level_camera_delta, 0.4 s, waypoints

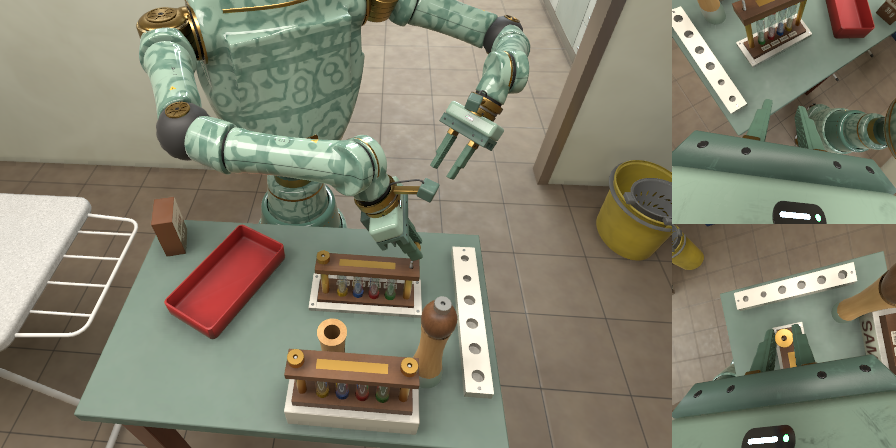R 118 633 506, 49 87 -5, -9 0 -100, 23. L 202 635 710, -50 77 -41, -63 0 77, 33. Base. Camera 808, -2 75 66, 100 3 0

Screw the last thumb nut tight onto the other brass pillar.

R500505499500500500498 L500500500 B500500500
